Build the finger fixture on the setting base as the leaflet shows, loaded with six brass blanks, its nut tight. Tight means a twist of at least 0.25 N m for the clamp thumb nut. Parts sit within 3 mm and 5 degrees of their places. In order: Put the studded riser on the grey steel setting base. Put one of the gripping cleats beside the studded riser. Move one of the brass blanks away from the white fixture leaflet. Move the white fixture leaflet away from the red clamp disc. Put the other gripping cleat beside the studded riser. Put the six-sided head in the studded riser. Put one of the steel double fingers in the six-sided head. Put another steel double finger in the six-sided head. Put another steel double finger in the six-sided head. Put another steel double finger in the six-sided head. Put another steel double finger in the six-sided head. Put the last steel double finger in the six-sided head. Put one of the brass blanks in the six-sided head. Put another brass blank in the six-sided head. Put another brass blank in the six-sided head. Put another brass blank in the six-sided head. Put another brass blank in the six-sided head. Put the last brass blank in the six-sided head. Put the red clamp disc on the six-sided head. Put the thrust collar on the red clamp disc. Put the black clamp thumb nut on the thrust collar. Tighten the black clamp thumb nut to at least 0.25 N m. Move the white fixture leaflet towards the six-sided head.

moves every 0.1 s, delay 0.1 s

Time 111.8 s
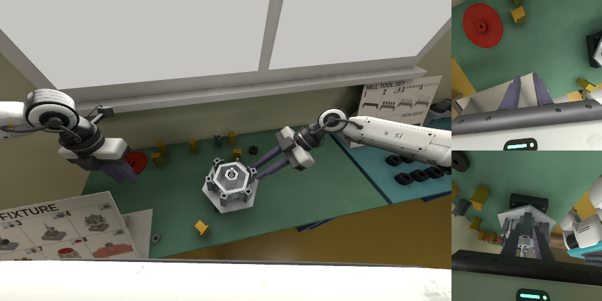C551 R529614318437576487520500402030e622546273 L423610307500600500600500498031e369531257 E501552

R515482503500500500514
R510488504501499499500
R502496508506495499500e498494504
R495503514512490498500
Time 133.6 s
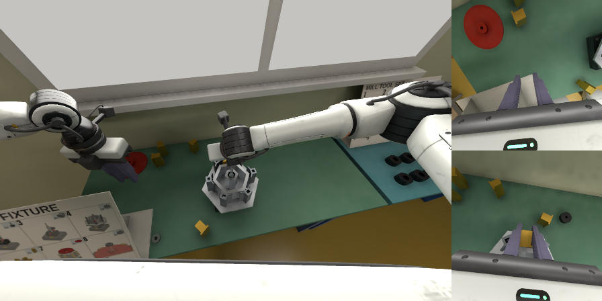C551 R501619338490586550598500520024e580539302 L423611311500600501600500500041e369531260 E501552

L502511541505492501500
L502514551506490501500
R501500499 L501514556508489501500
R501494496 L502514553508490500500e519502528
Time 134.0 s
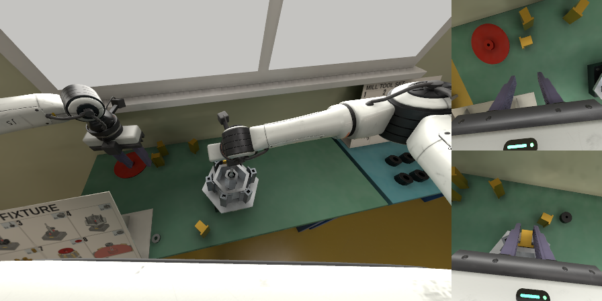C551 R501619338490586549598500520031e580539302 L424617332497600509599501515054e376532272 E501552

R502486492 L502513546507491500500
R503480488 L501510533505494500500
R504477487 L500508520504496500500
R510481489498500500500 L500504509
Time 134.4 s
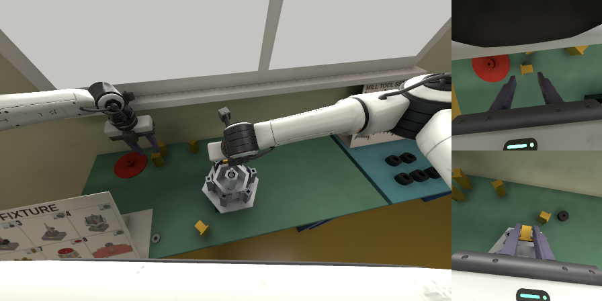C551 R502611333490586550598500520031e582535302 L425621347496599516597500525054e382533280 E501552

R519489491496501500500 L500501503
R534494493494503500500
R547498493492503500500
R556501492490503499500
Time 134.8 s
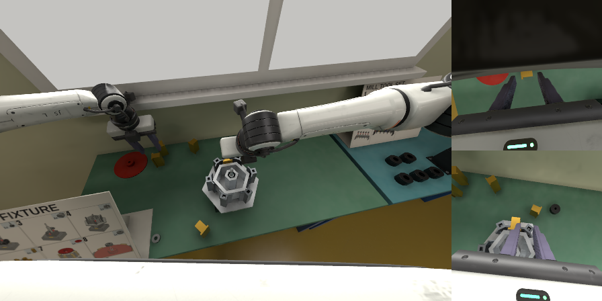C551 R516608329491590542599502517031e596532296 L425622347496599517597500525054e382533280 E501552

R560502492489504499500
R562502492488505499500
R563502491488505498500e541494464
R564502491488504498500e536495463
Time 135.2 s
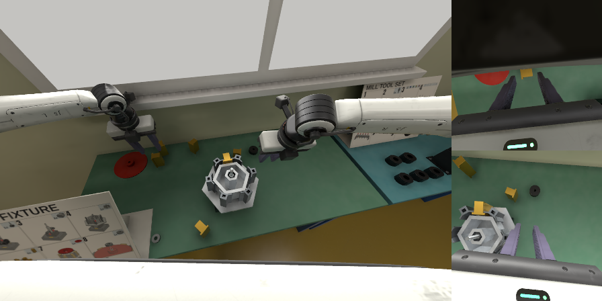C551 R543608326494596527599503510031e616529281 L425621347496599517597500525054e382533280 E501552

R564502492488504498500e532499463
R564503492489505498500e526500465
R563503491489505497500
R557501492490504497500
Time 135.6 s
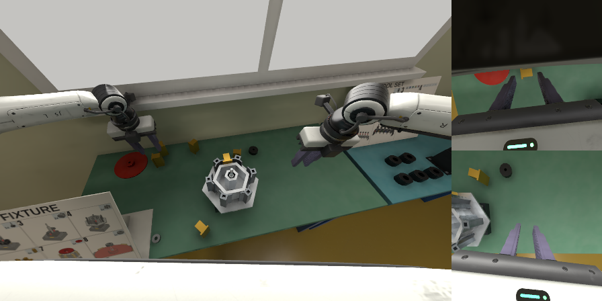C551 R571610322497599511600502503031e629530265 L425622347496599517597500525054e382534280 E501552

R549501493491504498500
R536501495493503498500
R523501497495502498500
R511500499
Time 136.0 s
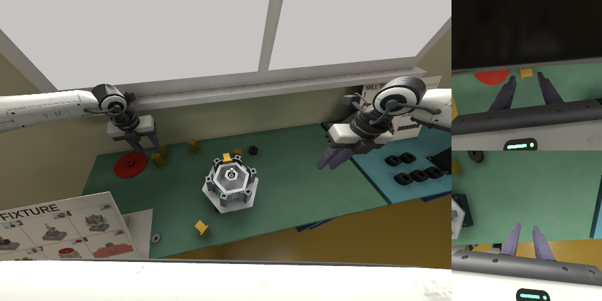C551 R588610320499600500600501499031e632531259 L425622347496599517597500525054e382534280 E501552

hold
R500500500
hold
L500501500
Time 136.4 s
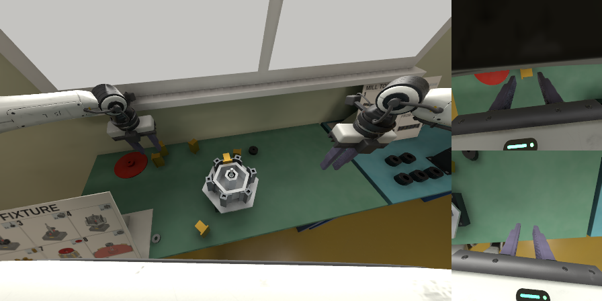C551 R589610319500600499600500499031e632531259 L425622347496599517597500525054e382534280 E501552

L499507501
L499514502500501501500
L499522504
L498526505
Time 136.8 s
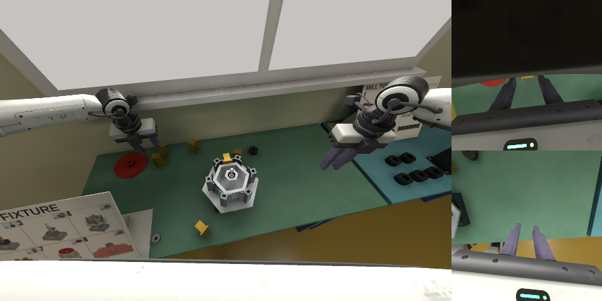C551 R589610319500600499600500499031e632531259 L424628348495598517597500524054e384536282 E501552

L498523504
L499517502500500500460
L500508501500500500460
L500503500500500500460
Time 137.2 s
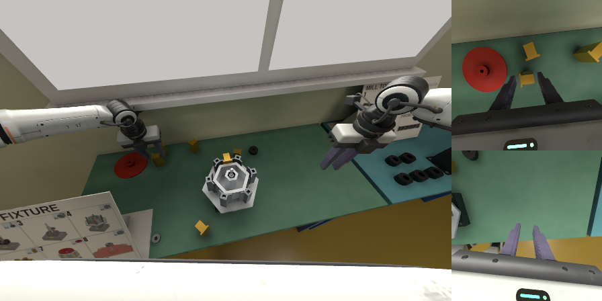C551 R589610319500600499600500499031e632531259 L424635349495599516597501524054e386539283 E501552

hold
L500500500
L500499500500500500463
L500498500
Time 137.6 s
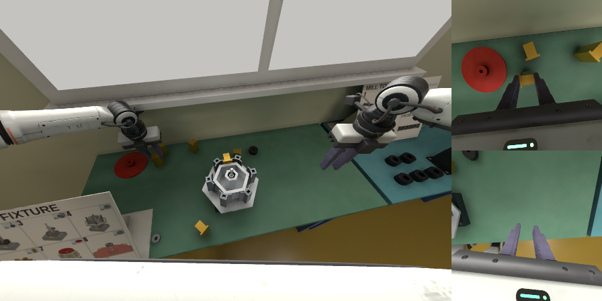C551 R589610319500600499600500499031e632531259 L424636349495599516597501524035e386540283 E501552

L501492499
L505483497500501500500
L517473492500503499500
L529467484499504499500
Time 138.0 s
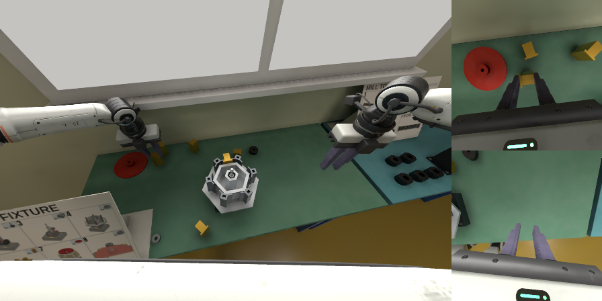C551 R589610319500600499600500499031e632531259 L427630347496599516597500522035e385537282 E501552

L540464479498506500500
L547463475498507500500
L550464473498508499500e511483510
L551465472497508498500e516481513
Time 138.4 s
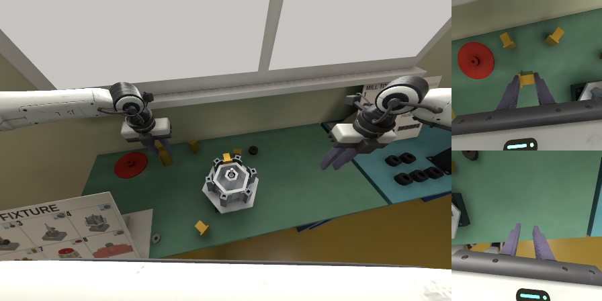C551 R589610319500600499600500499031e632531259 L446614337498599514599500512035e388530285 E501552

L551466472497508499500
L551466473498508499500
L552467472498508499500
L551469472497508498500
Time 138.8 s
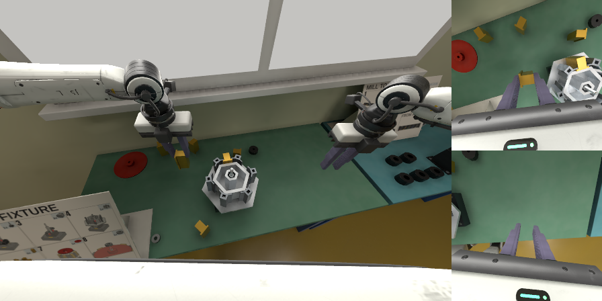C551 R589609319500600499600500499031e632531259 L469600325500599510600499500035e398523293 E501552

L549475473498508498500
L547481475498508499500e534487515
L550487474499508499500e541487515
L553491474499508499500
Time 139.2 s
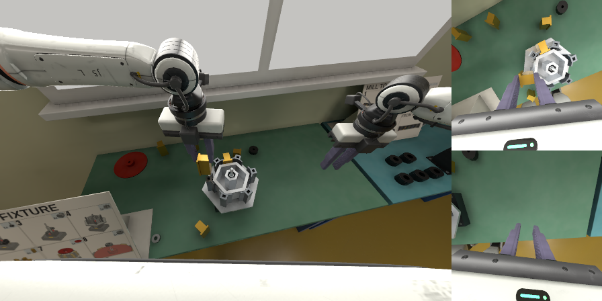C551 R589609319500600499600500499031e632531259 L490592313503600507599498488035e414517300 E501552

L554496477500509499500
L554498484502509499500
L551501494505509499500
L545504502507508499500
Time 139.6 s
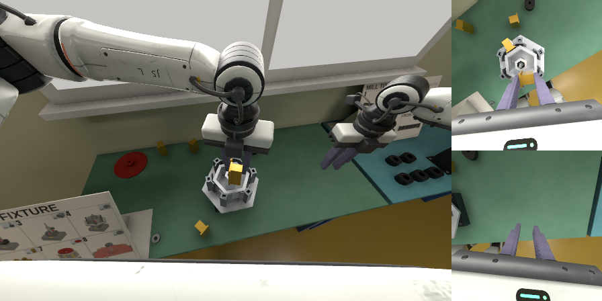C551 R589610319500600499600500499031e632531259 L514591306504599510597498475035e436516304 E501552

L532506506506506499500
L519506506504504500500
L508503504502502500500
hold
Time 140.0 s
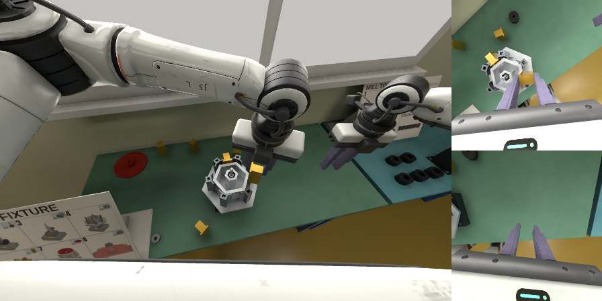C551 R589610319500600499600500499031e632531259 L524594308505599516595500468035e446517304 E501552

L500498500
hold
hold
L499501499
L499503499
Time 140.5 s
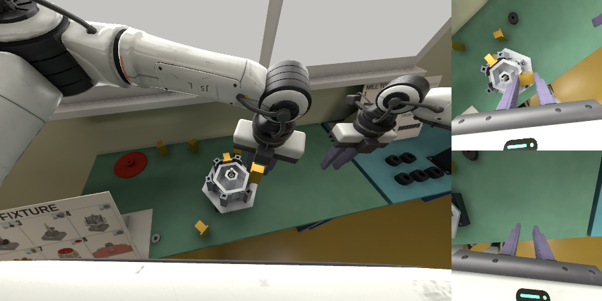C551 R589610319500600499600500499031e632531259 L524595308505599516595500468035e446518304 E501552

L499504499
L500505499
L500507500
L500509500
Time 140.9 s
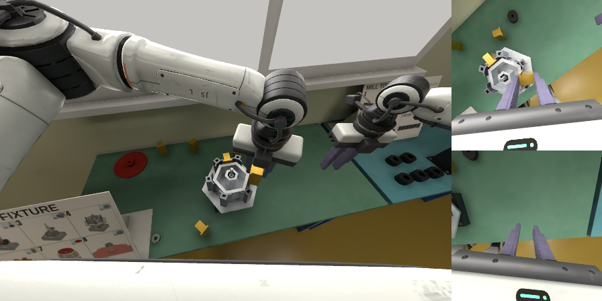C551 R589610319500600499600500499031e632531259 L524598308505599516595500468035e446519305 E501552

L500515500
L500522499
L500525500
L500523500
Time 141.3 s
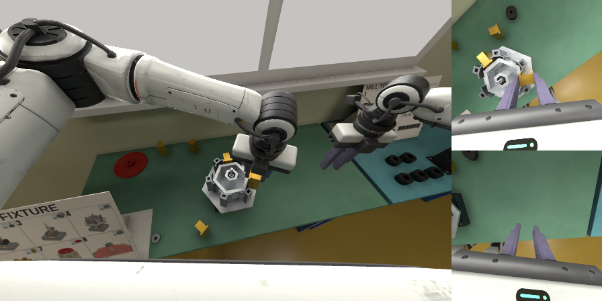C551 R589610319500600499600500499031e632531259 L524607308505599516595500468035e447524305 E501552

L500517499
L500511499
L500506500
L500504500
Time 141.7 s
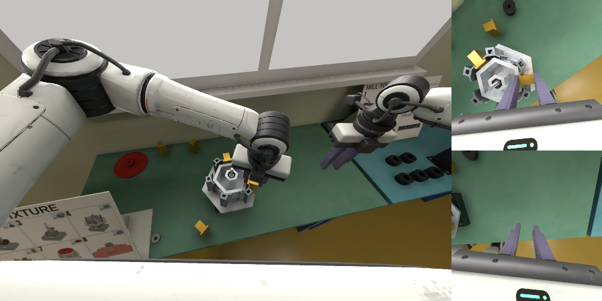C551 R589610319500600499600500499031e632531259 L524614308505599516595500468035e448528306 E501552

hold
hold
L500501500500500500510
L500501500500500500508
hold
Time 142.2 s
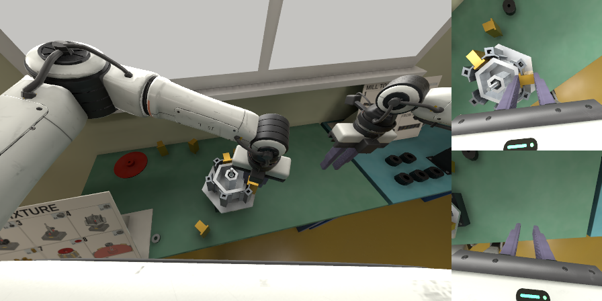C551 R589610319500600500600500499031e632531259 L524614308505599516595500468035e449528306 E501552

hold
hold
hold
L499499499
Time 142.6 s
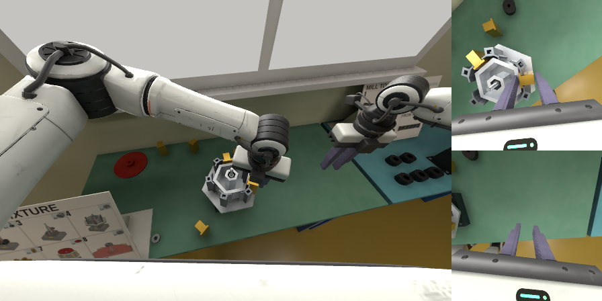C551 R589610319500600499600500499031e632531259 L524614308505599516595500468043e448528306 E501552

L499493498
L499487498e499489499
L495486496499497500500
L489488493498493499500
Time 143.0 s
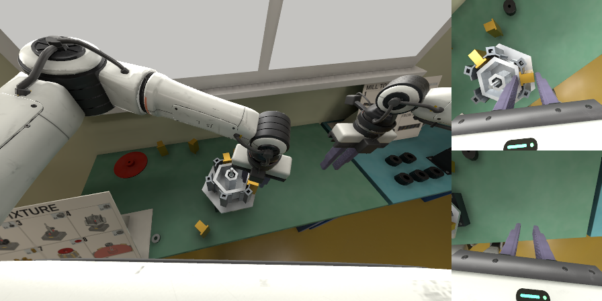C551 R589610319500600499600500499031e632531259 L523611307505599516595500469043e447525306 E501552

L479492489496487497500
L470495485494481496500
L464497482493477495500
L462498481492475496500
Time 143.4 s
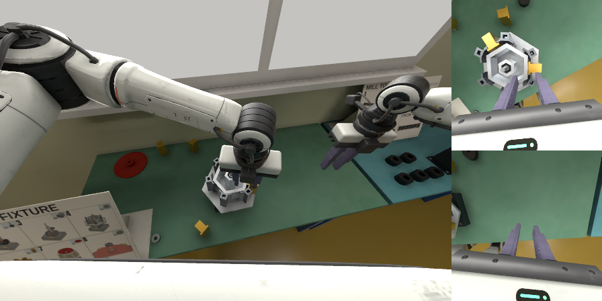C551 R589610319500600499600500499031e632531259 L513607302507599511599494492043e433524305 E501552

L461500481491475496500
L461502481491474497500
L462506480491474498500
L464511480491475499500
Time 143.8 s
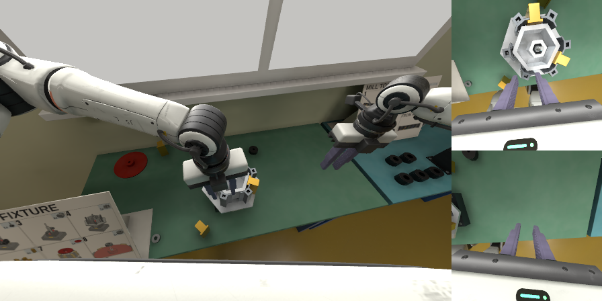C551 R589609319500600499600500499031e632531259 L496608293511599502594489532043e413526301 E501552

L468519481491475500500e466512486
L471526482491475501500e473515487
L476530483491478501500e477519488
L481530486493482501500e482518489
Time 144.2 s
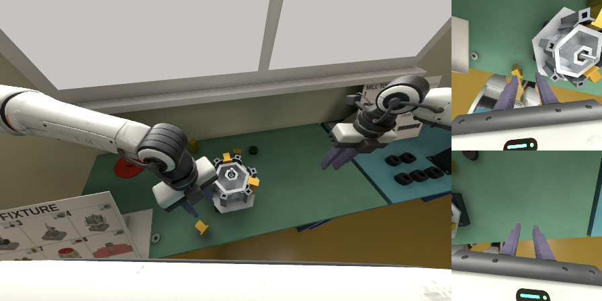C551 R589610319500600499600500499031e632532259 L482618285512599493575495566043e399535295 E501552

L488524490496488501500
L494516495498493501500
L497509498
hold
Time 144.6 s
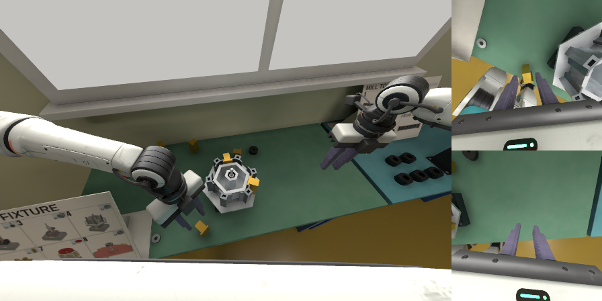C551 R589610319500600500600500499031e632531259 L477627281513599489563500577043e397539293 E501552

L500500500
hold
L501501500
L502506500
L503514499
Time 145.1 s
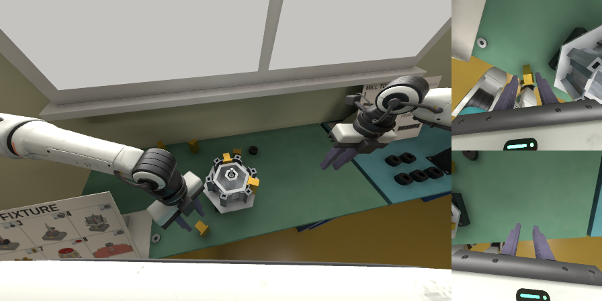C551 R589610319500600499600500499031e632531259 L477628281513599489564500577043e397539293 E501552

L504521497500499499500
L505526497
L503523497
L502516498500500500460
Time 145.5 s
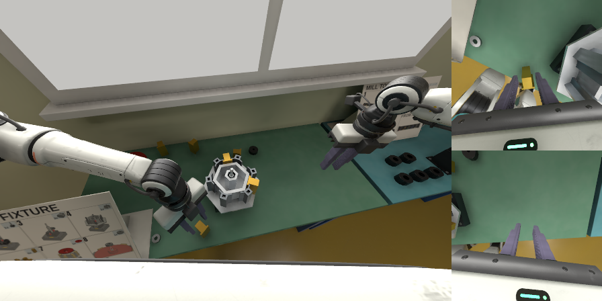C551 R589610319500600499600500499031e632531259 L479637280513598489563500578043e400546294 E501552

L501509499500500500460
L500503500500500500460
L500500500
L500499500500500500461
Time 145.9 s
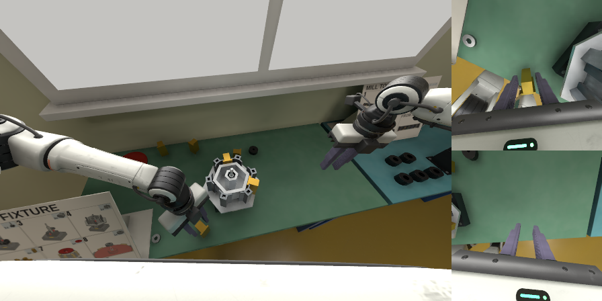C551 R589610319500600499600500499031e632531259 L479640280513598489563500578028e400548294 E501552

hold
hold
L500493501500499500500
L501485502500497500500
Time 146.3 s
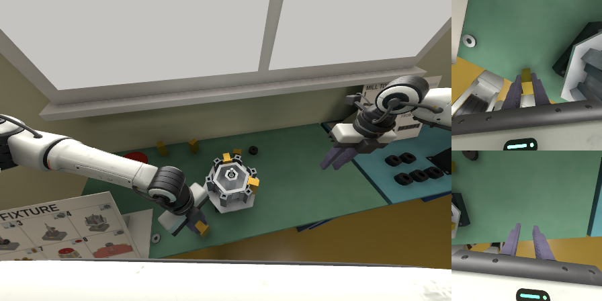C551 R589610319500600499600500499031e632531259 L479640280513599489562500578024e400547294 E501552

L502476505500490501500
L503468508500482502500e499482502
L504463512501476502500e500480502
Re501501500 L505462513501471502500e500482502
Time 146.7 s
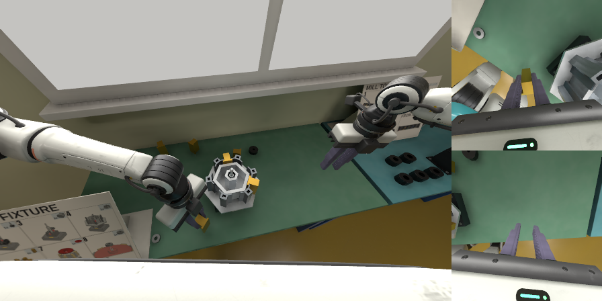C551 R589610319500600499600500499031e632531259 L480627283513599493541501591024e400540294 E501552

L505463514501469501500e501481501
L505464514501468501500
L506464514501467500500
L507464514501467500500
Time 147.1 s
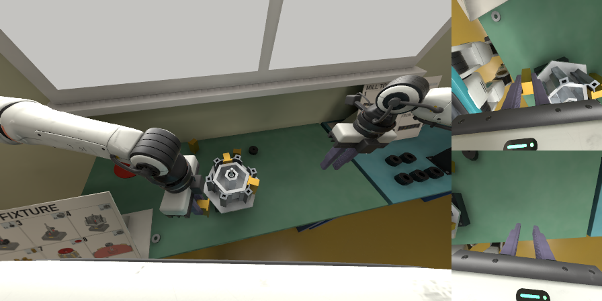C551 R589610319500600499600500499031e632531259 L483611289512599501493500600024e400532295 E501552

L507466515502468499500
L509470515502468498500
L512479515501471497500
L514489514501476497500e510491505
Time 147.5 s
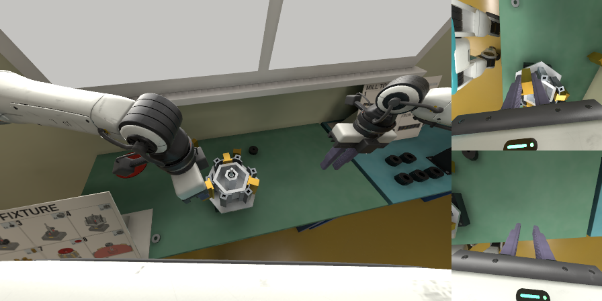C551 R589610319500600499600500499031e632531259 L487599296512599508448499585024e404526297 E501552

Re500498500 L511497511501484497500
L508501508501490498500
L504501504
hold
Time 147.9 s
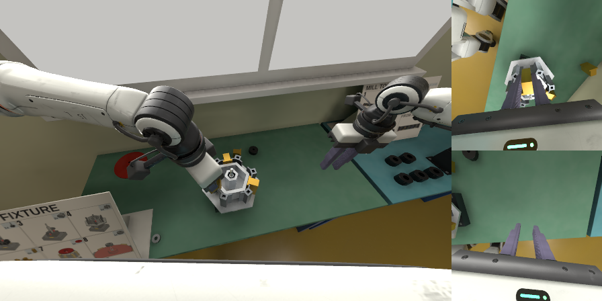C551 R589610319500600499600500499031e632531259 L490599299513599511434500575024e407526298 E501552

L500498500500500499500
hold
L500499499
L500501499
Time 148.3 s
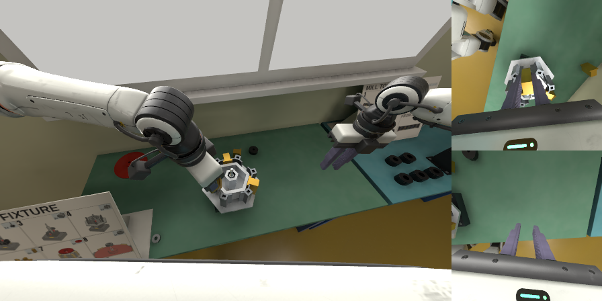C551 R589610319500600499600500499031e632531259 L490599299513598511434500575024e407526298 E501552

L500503500501500499500
L500505500
L500505500
L500506500
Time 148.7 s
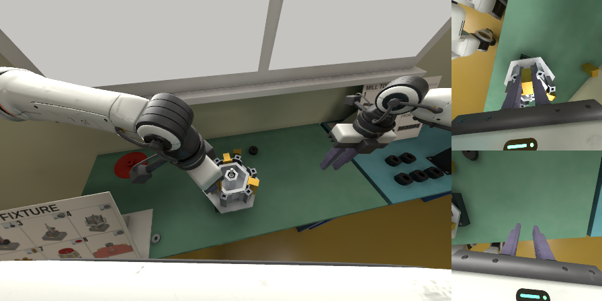C551 R589610319500600499600500499031e632531259 L490602299514598512434500575024e407527298 E501552

L500509500
L500516499
L500522500
L500524500
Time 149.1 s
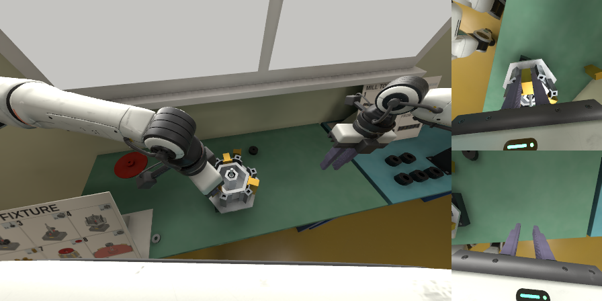C551 R589610319500600499600500499031e632531259 L490610299514598512434500575024e407532299 E501552

L500523500
L500517499
L500511499
L500507500
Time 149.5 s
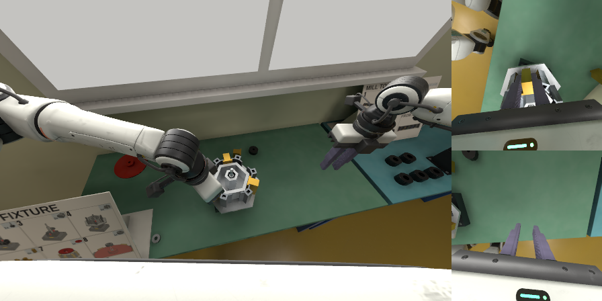C551 R589610319500600499600500499031e632531259 L490618299514598512434500575024e408537299 E501552

L500504500
hold
hold
L500498500
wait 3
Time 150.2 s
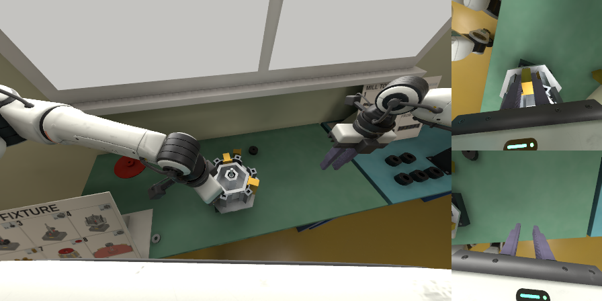C551 R589610319500600499600500499031e632531259 L490619299514598512434500575024e408538299 E501552

L500500500500500500510
L500500500500500500507
hold
hold
L499498499
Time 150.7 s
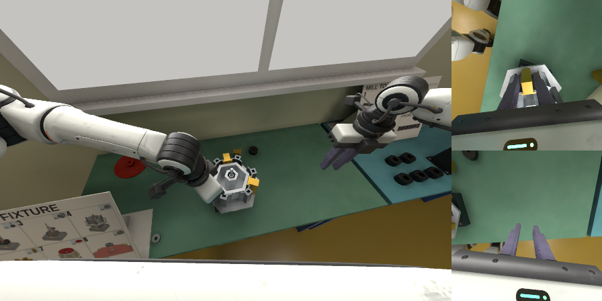C551 R589610319500600499600500499031e632531259 L490619300514598512434500575032e408538299 E501552

L499492498
L498484498
L497478498
L497478500500501500511
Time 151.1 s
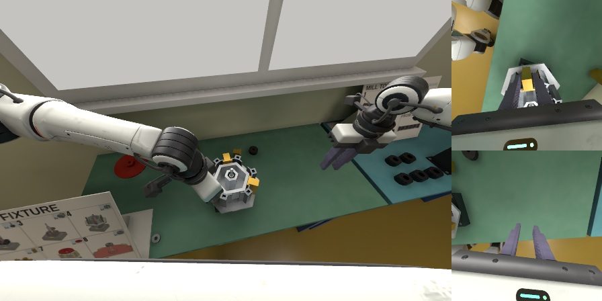C551 R589610319500600499600500499031e632531259 L489613299514598512434500575031e406535298 E501552

L501484509500504501500
L506490521499508501500
L511492535499513501500
L514494543500516501500
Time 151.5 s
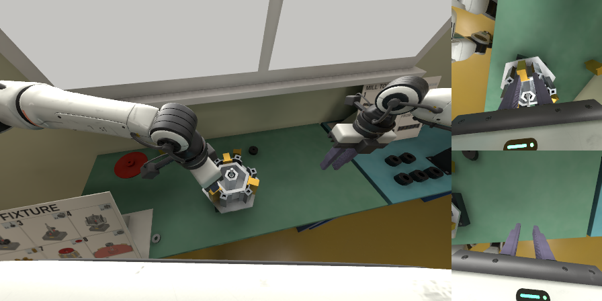C551 R589610319500600499600500499031e632531259 L492607308514599510443500582042e408532299 E501552

L516496546500517501500
L519498547500517501500
L522501548501518500500
L524504548502518500500
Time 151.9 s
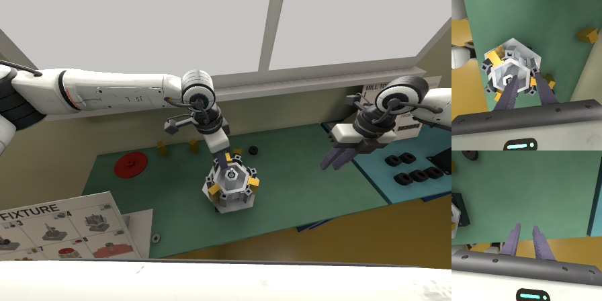C551 R589610319500600500600500499031e632531259 L500607328515599505467500594042e418533303 E501552

L525508546502518500500
L526515541502517499500
L525525534502517499500
L523533528502516500500
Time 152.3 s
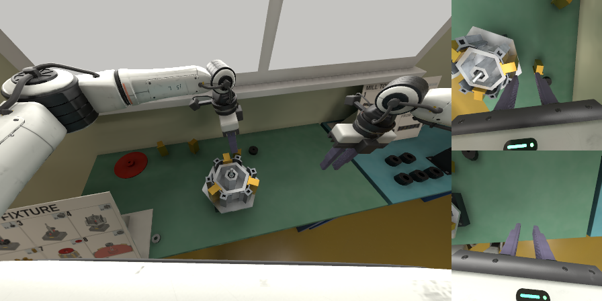C551 R589610319500600500600500499031e632531259 L511613346516599502493500600042e436539306 E501552

L520537522501514500500
L514534517500511499500
L507525512500508499500
L502516507
